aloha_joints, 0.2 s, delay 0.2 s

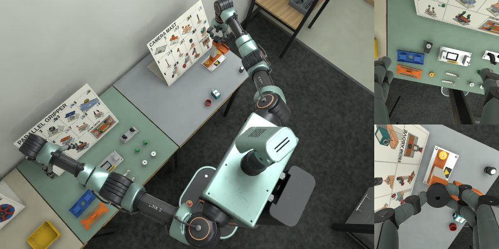R joints 39 50 51 37 -100 137, 495 -651 216, 0 0 -100, -97 -24 0, 23, tips 0 -21 144, 12 20 146, -12 20 146. L joints 71 8 33 3 -105 83, 695 318 306, 0 0 -100, 0 -100 0, 126, tips 0 75 145, 12 -74 147, -12 -74 147. Torso joints 835. Base. Camera 156 247 1434, 16 -30 -94, -84 -54 3
[1.243, 0.135, 0.585, 0.044, -1.829, 1.453, 1.00, 0.000, 0.075, 0.145, 0.012, -0.074, 0.147, -0.012, -0.074, 0.147, 0.679, 0.866, 0.895, 0.651, -1.742, 2.399, 0.18, 0.000, -0.021, 0.144, 0.012, 0.020, 0.146, -0.012, 0.020, 0.146, 0.835, 0.000, 0.000, 0.000]

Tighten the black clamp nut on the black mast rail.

[1.243, 0.135, 0.585, 0.044, -1.829, 1.453, 1.00, 0.000, 0.075, 0.145, 0.012, -0.074, 0.147, -0.012, -0.074, 0.147, 0.693, 0.863, 0.877, 0.641, -1.742, 2.797, 0.19, 0.000, -0.022, 0.144, 0.012, 0.022, 0.146, -0.012, 0.021, 0.146, 0.835, 0.000, 0.000, 0.001]
